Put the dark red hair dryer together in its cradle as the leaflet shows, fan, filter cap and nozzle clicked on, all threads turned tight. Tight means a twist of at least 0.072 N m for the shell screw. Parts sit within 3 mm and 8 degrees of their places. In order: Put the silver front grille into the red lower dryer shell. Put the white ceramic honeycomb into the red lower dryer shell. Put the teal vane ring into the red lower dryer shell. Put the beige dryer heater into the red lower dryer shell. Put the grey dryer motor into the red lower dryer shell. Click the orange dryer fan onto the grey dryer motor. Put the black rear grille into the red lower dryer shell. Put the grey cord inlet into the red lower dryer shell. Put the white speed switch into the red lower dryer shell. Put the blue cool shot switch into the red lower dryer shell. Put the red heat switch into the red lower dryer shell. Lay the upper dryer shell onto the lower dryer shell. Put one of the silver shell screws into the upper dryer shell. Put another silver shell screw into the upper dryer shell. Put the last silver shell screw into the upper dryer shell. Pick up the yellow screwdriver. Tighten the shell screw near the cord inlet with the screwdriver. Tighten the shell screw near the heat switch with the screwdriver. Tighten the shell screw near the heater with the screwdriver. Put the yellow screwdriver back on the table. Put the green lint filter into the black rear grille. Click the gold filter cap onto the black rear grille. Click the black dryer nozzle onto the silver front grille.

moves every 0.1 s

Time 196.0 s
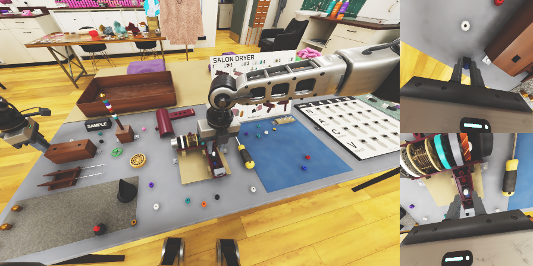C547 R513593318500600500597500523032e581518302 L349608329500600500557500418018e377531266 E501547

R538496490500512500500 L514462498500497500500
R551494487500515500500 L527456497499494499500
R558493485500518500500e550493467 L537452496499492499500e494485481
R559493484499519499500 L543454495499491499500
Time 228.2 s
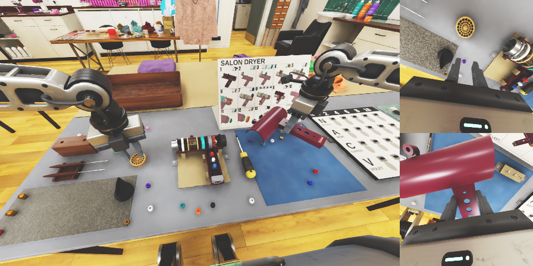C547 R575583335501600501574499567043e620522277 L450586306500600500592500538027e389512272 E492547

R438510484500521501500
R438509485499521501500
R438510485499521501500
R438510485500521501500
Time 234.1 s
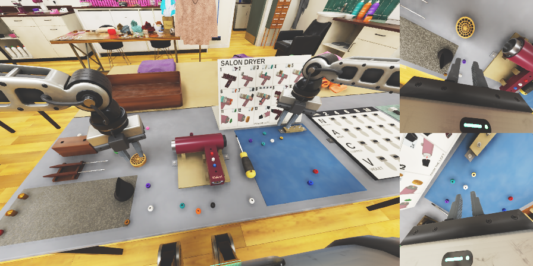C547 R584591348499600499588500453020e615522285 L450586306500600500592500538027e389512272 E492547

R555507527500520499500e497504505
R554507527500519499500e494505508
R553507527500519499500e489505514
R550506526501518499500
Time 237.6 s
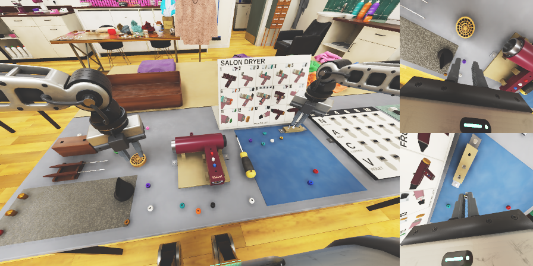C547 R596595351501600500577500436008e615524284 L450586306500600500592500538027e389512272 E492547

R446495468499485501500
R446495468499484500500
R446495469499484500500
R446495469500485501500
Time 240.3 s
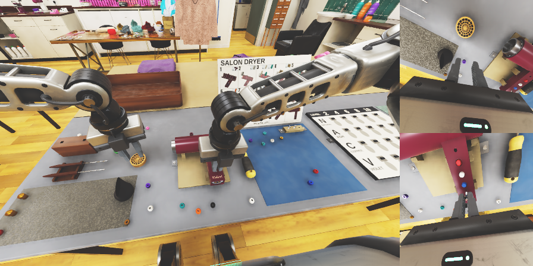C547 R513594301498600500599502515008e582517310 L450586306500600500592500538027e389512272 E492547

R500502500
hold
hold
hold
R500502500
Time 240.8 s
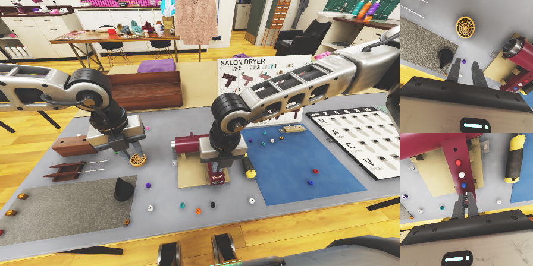C547 R513594301498600500599502515008e582517310 L450586306500600500592500538027e389512272 E492547

R500505500
R500508500
R500509500
R500507500
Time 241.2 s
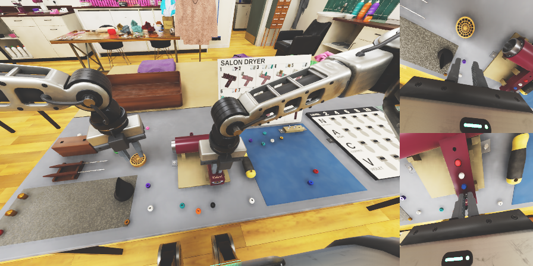C547 R513597301498600500599502515008e582519310 L450586306500600500592500538027e389512272 E492547

R500505500
hold
hold
R500501500499500500510
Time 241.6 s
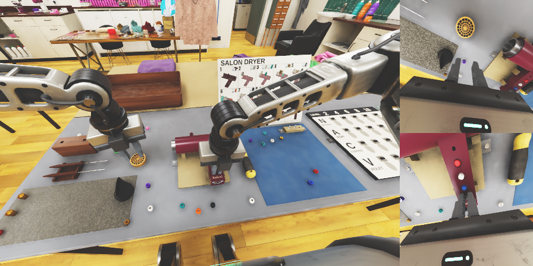C547 R513598301498600500599502515008e581520310 L450586306500600500592500538027e389512272 E492547

R500501500499500500508
R500501500500500500500
hold
hold
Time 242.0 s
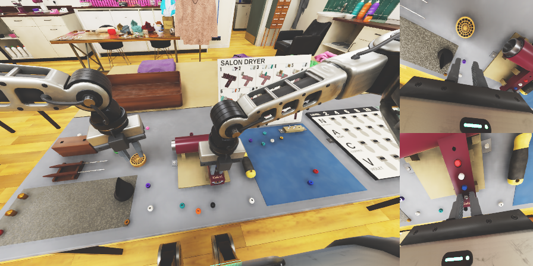C547 R512598301498600500599502515016e581520311 L450586306500600500592500538027e389512272 E492547

R500495500
R500486501
R509481506500502500500
R523483514499507500500
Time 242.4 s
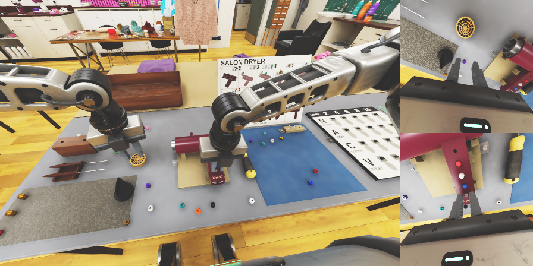C547 R514593302498600500599502513016e584517309 L450586306500600500592500538027e390512272 E492547

R536490523499511500500
R545497528500514500504e542500474
R550502531500515499500e540502472
R551503532500516499500e535504472
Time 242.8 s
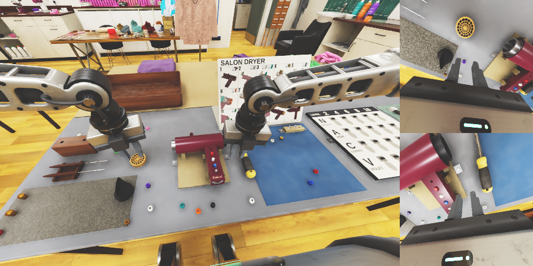C547 R532591313498600499600502494020e601517299 L450586306500600500592500538027e389512272 E492547

R551503532500516499500
R550502531500515499500
R550502531500515499500
R551502532500516499500
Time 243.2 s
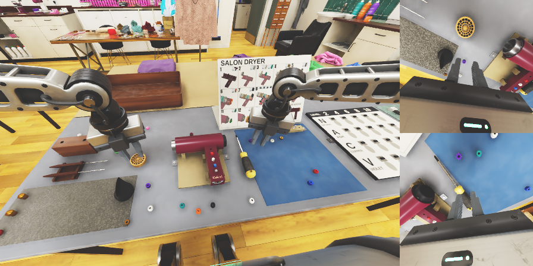C547 R553592327498600499596502472020e612520288 L450586306500600500592500538027e389512272 E492547

R551502532500516499500
R550502531501516500500
R550502531501515499500e505501493
R550503532500515499500e500500500
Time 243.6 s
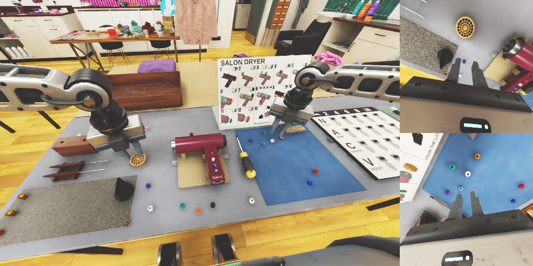C547 R575593341498600500587501450020e616523283 L450586306500600500592500538027e389512272 E492547

R550502533500516499500e497502505
R550502532500516499500e495502507
R550502531501515499500e492502512
R548502531501515499500e489503514
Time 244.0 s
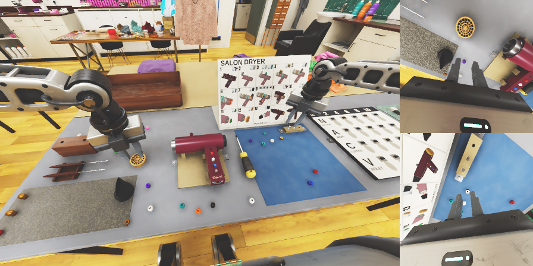C547 R596594354499600500573500431020e614523286 L450586306500600500592500538027e389512272 E492547

R540502526501512499500e488504515
R528501518500509500500
R515501510500505500500
hold
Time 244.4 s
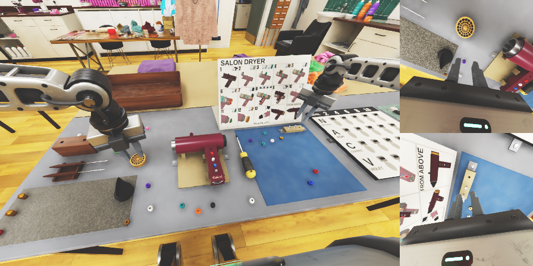C547 R609595362499600500562500422020e610525292 L450586306500600500592500538027e389512272 E492547

R500500501
hold
hold
R500506500
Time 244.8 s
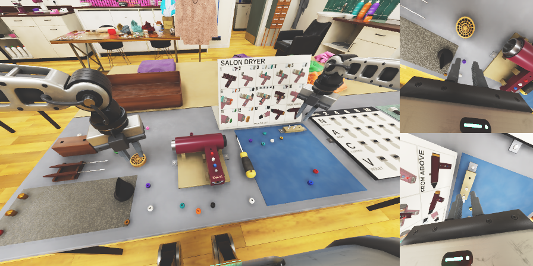C547 R609595363499600500562500422020e610525292 L450586306500600500592500538027e389512272 E492547

R500516500
R499524500
R499527500500500499500
R499522500
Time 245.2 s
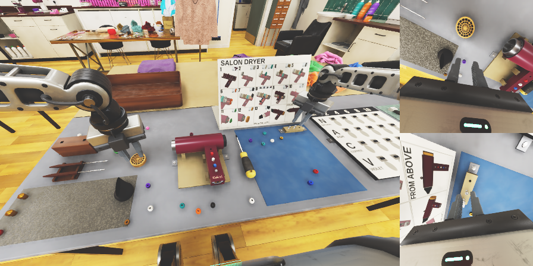C547 R609603363500600500562500422020e608528293 L450586306500600500592500538027e389512272 E492547

R500514500
R500506500
hold
hold
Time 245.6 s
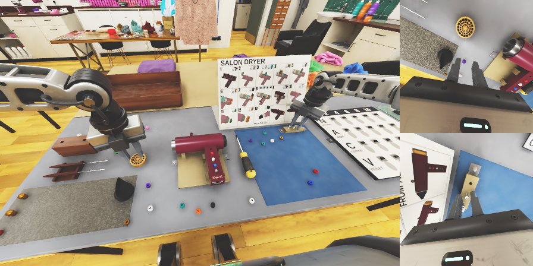C547 R609607363500600500562500422020e608530294 L450586306500600500592500538027e389512272 E492547

R501500500500500500480
hold
hold
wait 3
R499495500
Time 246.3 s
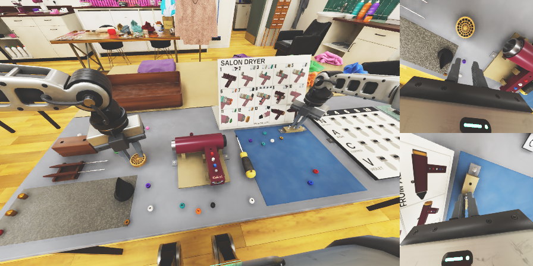C547 R609607363500600500562500422008e608530294 L450586306500600500592500538027e389512272 E492547

R498488499
R494477497500498500500
R485470493500494500500
R468476485500487500500
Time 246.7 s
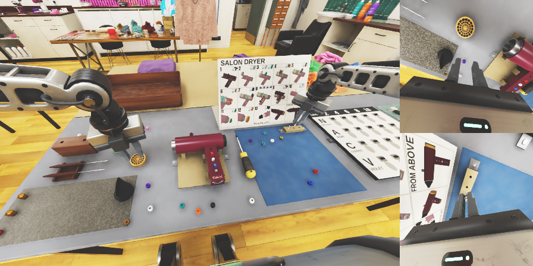C547 R606599361500600500566500424008e610526291 L450586306500600500592500538027e389512272 E492547

R452487478500482500500
R444492475499479500500e506491491
R443493474499478501500e502491496
R443493474499478501500
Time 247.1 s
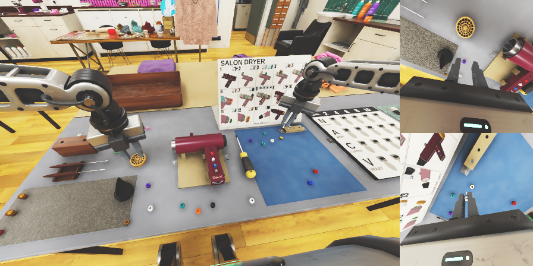C547 R584594351501600500585500447008e613522287 L450586306500600500592500538027e389512272 E492547

R443493474499478501500
R443492474500478501500
R443493474500478500500
R443493475499479500500e484491517
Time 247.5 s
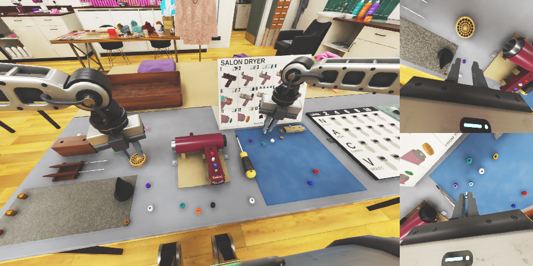C547 R560590340500600501597500476008e611520290 L450585306500600500592500538027e389512272 E492547

R443494477499481500500e477490522
R443494479500484501500e472491524
R442496480500486501500e468493525
R440497483500489501500e461493527
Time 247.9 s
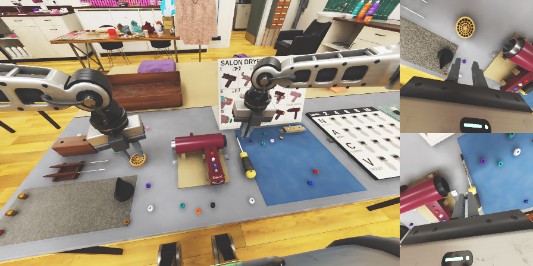C547 R536588330500600500600500502008e599516300 L450586306500600500592500538027e389512272 E492547

R440498485499491500500
R444499487499493500500
R452503488500494501500
R470510492
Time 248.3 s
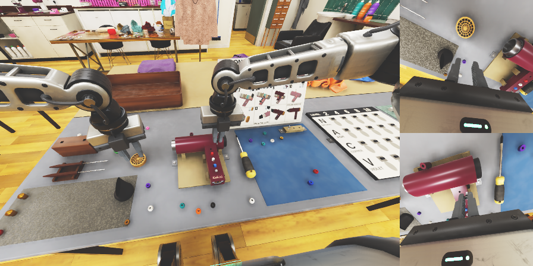C547 R512588324500600500599500513008e581515310 L450586306500600500592500538027e390512272 E492547

R488515497
R498511500500500500500
hold
hold
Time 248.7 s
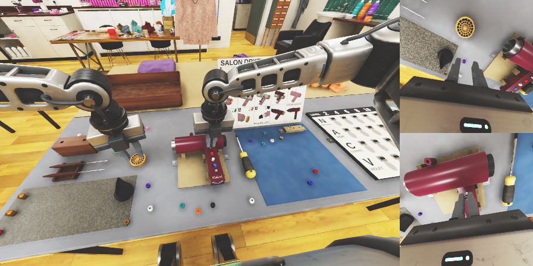C547 R509592323500600500599500514008e577517312 L450586306500600500592500538027e389512272 E492547

hold
R501501500500500501500
R501501500500500502500
R501502500499500503500
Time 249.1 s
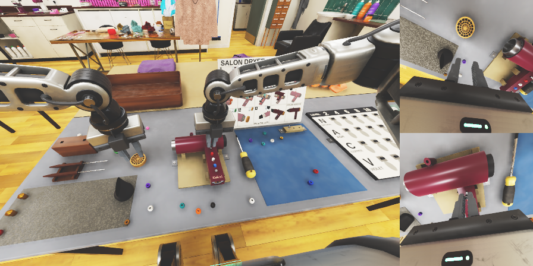C547 R509593323498600500599502514008e578517311 L450586306500600500592500538027e389512272 E492547

R501503500
R500504500500500501500
R500504500
hold
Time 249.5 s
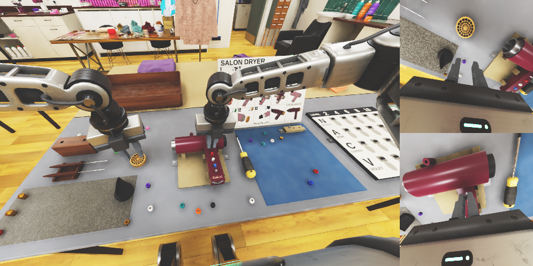C547 R509594323497600499599503514008e579519311 L450586306500600500592500538027e389512272 E492547

hold
hold
R500503500
R500505500
R500508500
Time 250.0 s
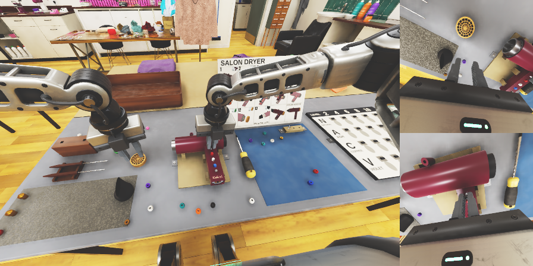C547 R510595323497600499599503514008e579519311 L450586306500600500592500538027e389512272 E492547

R500508500
R500507500
R500505500
R500503500
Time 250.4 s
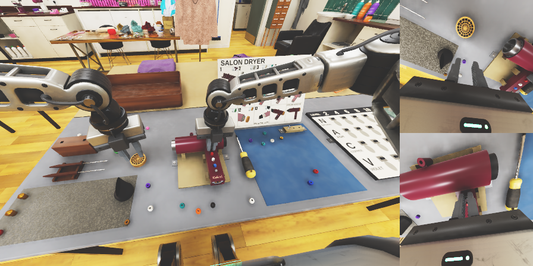C547 R509598323497600499599503514008e579521312 L450586306500600500592500538027e389512272 E492547

hold
hold
R500501500500500500510
R500501500500500501508
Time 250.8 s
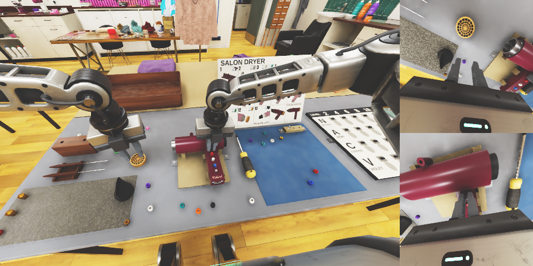C547 R509598323497600500599503514010e579521312 L450586306500600500592500538027e389512272 E492547

hold
hold
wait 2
R500500500
R501493500
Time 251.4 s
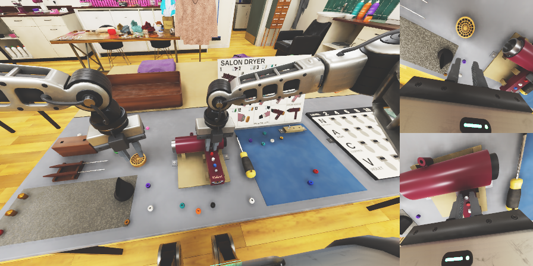C547 R509598323496600500599504514016e579521311 L450586306500600500592500538027e389512272 E492547

R502484501
R514481505
R528485511e522491489
R542492517500500499500
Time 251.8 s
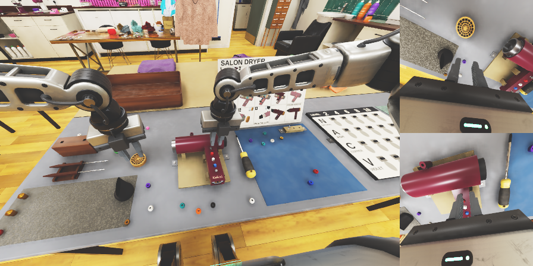C547 R515592326496600500599504514016e585518309 L450586306500600500592500538027e389512272 E492547

R551499521500500499504
R555503522
R555503522
R555503522500500499500
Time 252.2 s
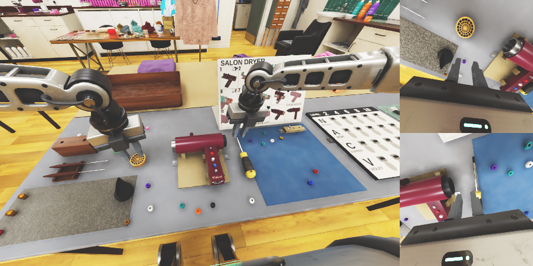C547 R538592335497600500599503514020e600519300 L450586306500600500592500538027e389512272 E492547

R555503522e522502481
R555503522
R554502522501499499500
R554502522
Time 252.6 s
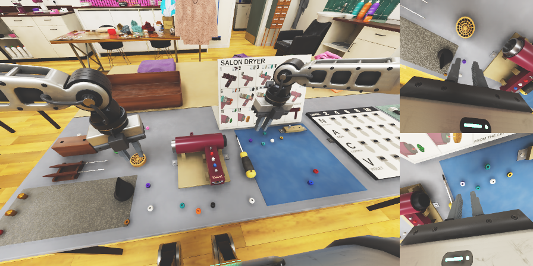C547 R561593344497600500599503514020e609521292 L450585306500600500592500538027e389512272 E492547

R555502522
R555503522500500499500
R554503522
R553502522
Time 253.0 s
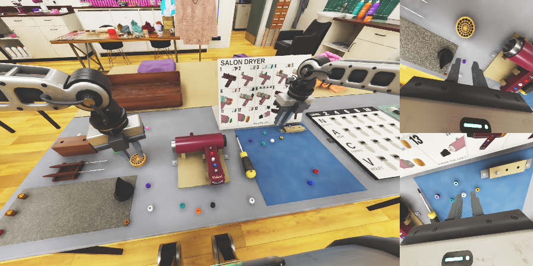C547 R584594354498600500599502515020e612524289 L450585306500600500592500538027e389512272 E492547

R551502521501500499500e496501506
R539502516
R526501511
R513501505500500499500
